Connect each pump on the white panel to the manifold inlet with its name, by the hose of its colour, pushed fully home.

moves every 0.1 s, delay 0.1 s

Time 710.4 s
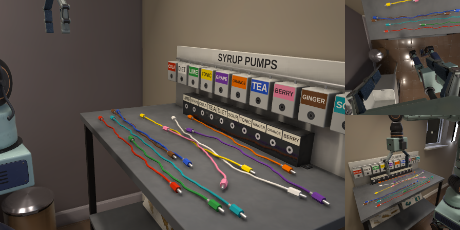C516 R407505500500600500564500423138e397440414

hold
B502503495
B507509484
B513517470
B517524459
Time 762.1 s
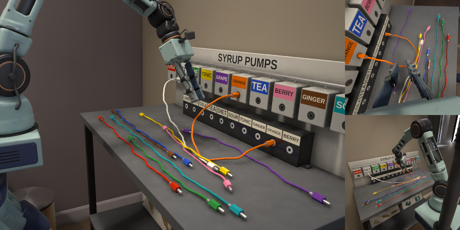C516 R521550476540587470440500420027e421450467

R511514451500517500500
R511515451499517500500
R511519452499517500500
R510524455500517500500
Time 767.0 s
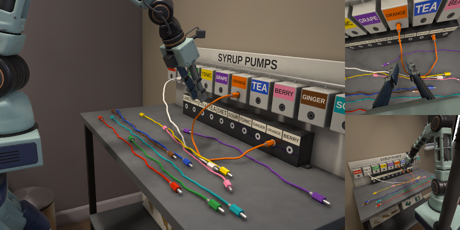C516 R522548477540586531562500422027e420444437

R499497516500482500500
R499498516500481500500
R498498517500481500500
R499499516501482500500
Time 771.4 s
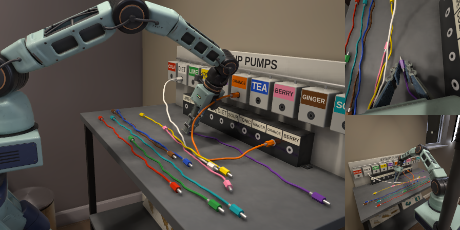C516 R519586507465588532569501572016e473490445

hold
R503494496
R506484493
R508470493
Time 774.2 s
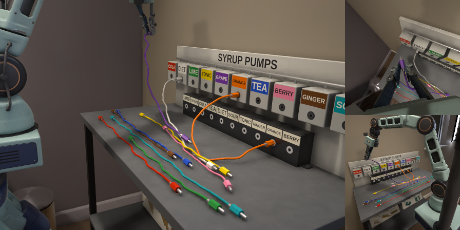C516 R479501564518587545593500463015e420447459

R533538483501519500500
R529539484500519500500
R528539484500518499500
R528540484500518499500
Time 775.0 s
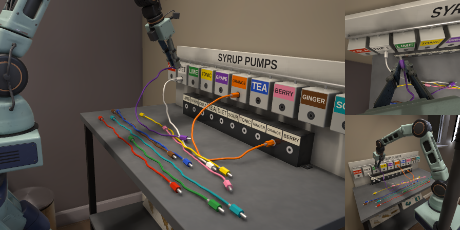C516 R506534551540587530559501420015e424451465

R516550497499508500500
R510552500500504500500
R505553500
R500547500
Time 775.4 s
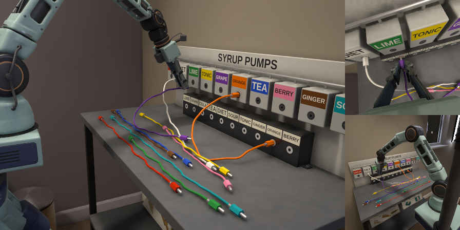C516 R513556549544587523547500412015e430457474

R499541500
R499530500
R500520500
R501510500
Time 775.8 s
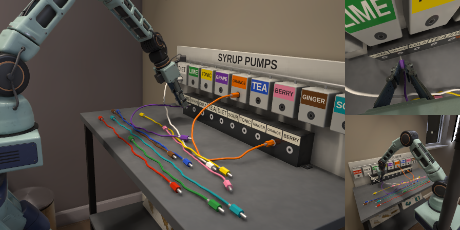C516 R513573549544587524547500412015e433463481

R500506500
hold
hold
hold
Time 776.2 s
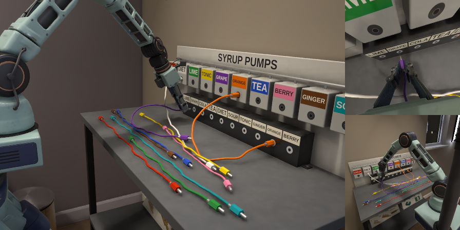C516 R514577549544587524547500412015e433465482

hold
hold
hold
hold
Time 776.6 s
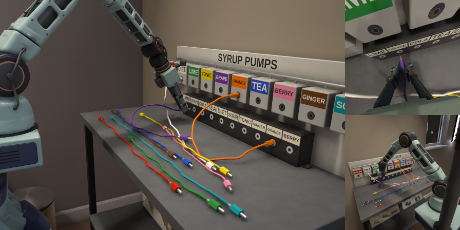C516 R514577549544587524547500412015e433464482

hold
hold
R502501501
R505503502
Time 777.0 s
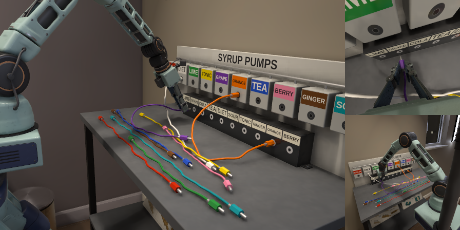C516 R514576549544587524547500412015e433464482

R506504502
R506502502
R505500502
R504500502
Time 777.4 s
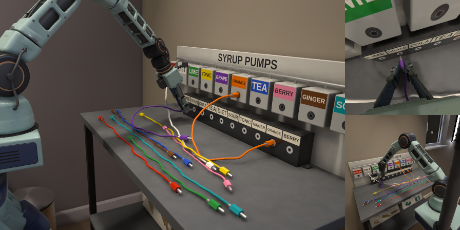C516 R516578550544587524547500412015e435466483

R505500503
R506500503
R506501503
R507501504
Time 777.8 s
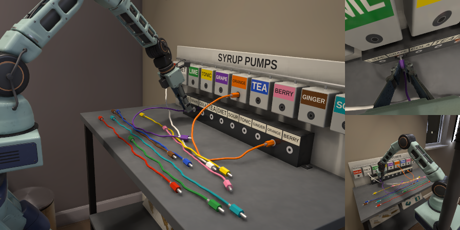C516 R518577551544587524547500412015e437467483

R510500505
R511500506
R513499507
R514499507
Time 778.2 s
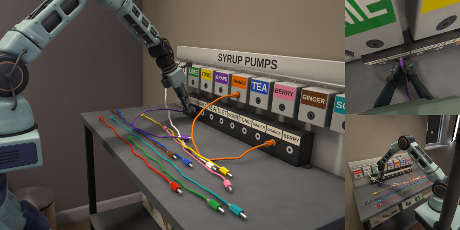C516 R520578552543587523547500412015e439469484

R517498509
R519498510
R519499510
R515499508
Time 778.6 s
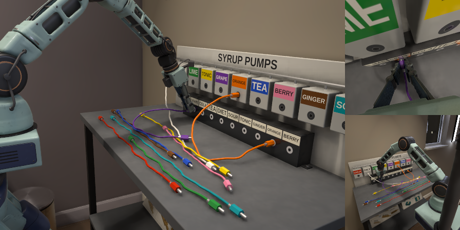C516 R521578553541589522547499412016e441471484

R510499505
R505500502
R503500501
R502500500
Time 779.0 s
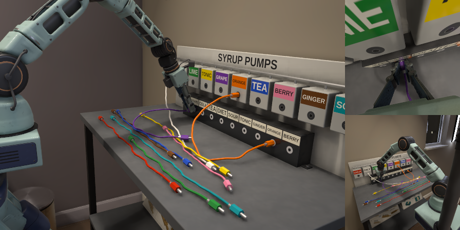C516 R521578553543588523547500412015e440471484

hold
hold
R502500500500500499510
R500500499500500500505
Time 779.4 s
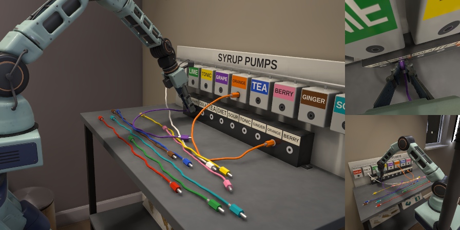C516 R521578553543587523547500412015e440470484

R494501496
R487501493500500499500
R484501493
R485501493
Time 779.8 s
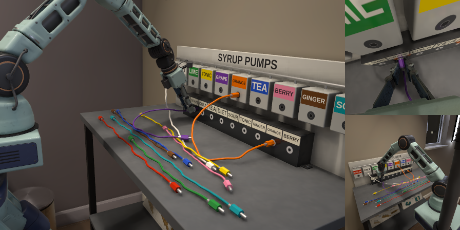C516 R519578552544587523547500412021e438468484

R492501495500500500500
hold
hold
R500500500500500500479
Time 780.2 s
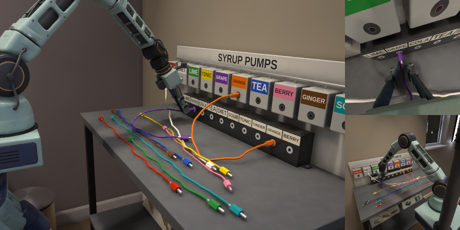C516 R515578550544586524547500412021e434466484

hold
hold
hold
hold
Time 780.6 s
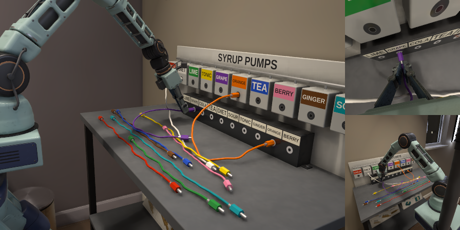C516 R515578550544586524547500412008e434466484

hold
hold
R502500501
R504500503
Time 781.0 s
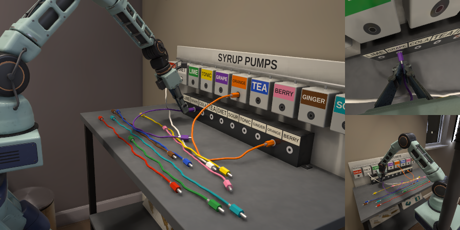C516 R515578550544586524547500412007e434466484

R507500504
R509500505
R511499506
R513499507
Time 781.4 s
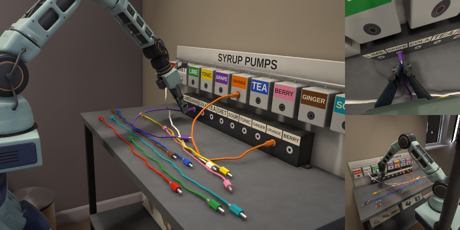C516 R515578550543587523547499412007e435467484

R515499508
R517499509
R518499510
R519499510
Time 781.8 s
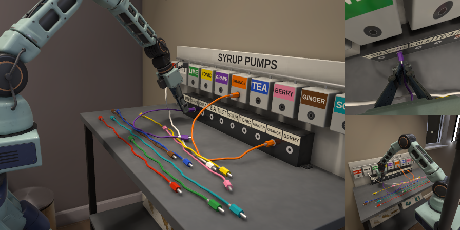C516 R515578550542588522547499412007e437468484

R521499511
R522499512
R522498511
hold
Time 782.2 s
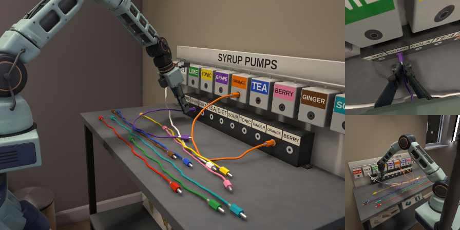C516 R516578551541589521547499412007e438469484

R521500511
R520502512
R520500512
R520499512
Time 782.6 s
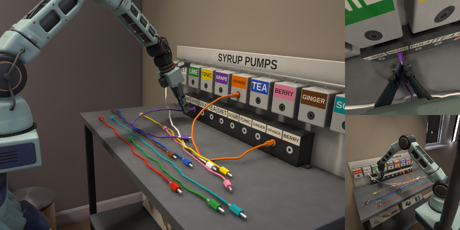C516 R516578551541589521547499412007e438469484

R521499512
R520500511
R515501507
R509502504
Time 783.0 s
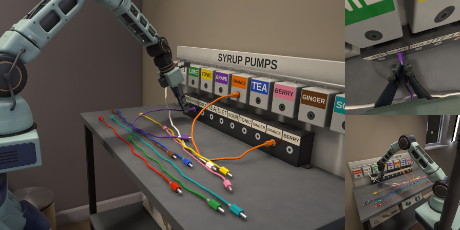C516 R516578551541589521547499412007e438469484

R505502502
R504501501
R503501501
hold
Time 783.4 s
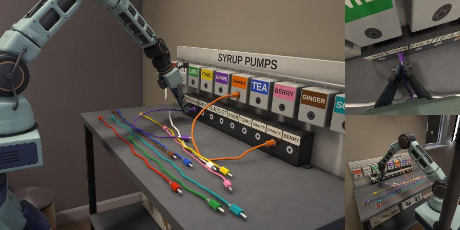C516 R516578551544587523547500412007e436467484

hold
R502501500501500500520
R499500499
R496494497500500499500
R491486495
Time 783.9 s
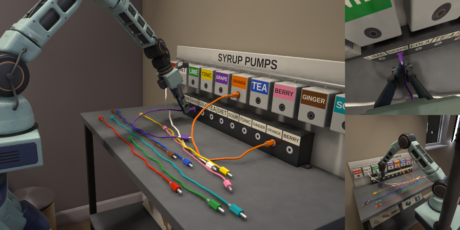C516 R516578550544587524548500412018e436466483

R485475492
R481467488
R480459486500504500500
R482455485500508501500
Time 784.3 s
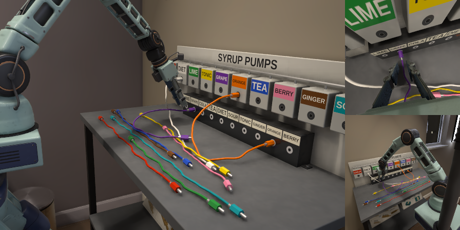C516 R510568547545586524548500412027e429459478

R488454482500511501500
R495456475499513500500
R503467465499513500500
R509481456500513500500
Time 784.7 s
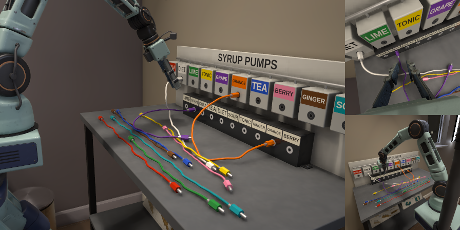C516 R504549538548586517534500406027e417450469

R512494450500514500500
R512501447500514500500
R512506448499514501500
R512508449499514501500
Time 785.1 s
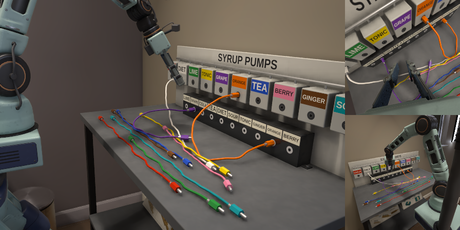C516 R508544518550586508515500401027e413446461

R512511450500513500500
R511516450500513500500
R509526459499513500500
R507537469499514500500
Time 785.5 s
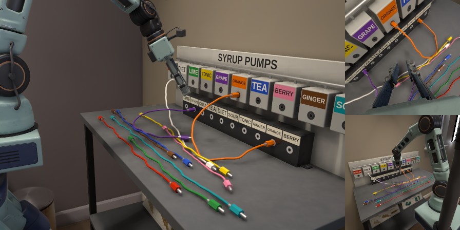C516 R513549496550587498495501400027e413445457

R504540484500512500500e516511521
R502538493500510500500e516513524
R500529498499506500500e511512521
R500519501499503500500e506508515
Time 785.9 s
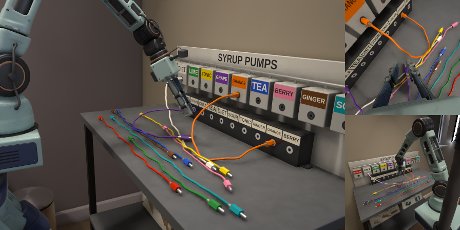C516 R515565486548587489476501403027e420449465

R499510501e503504508
R500504500
hold
R500500500
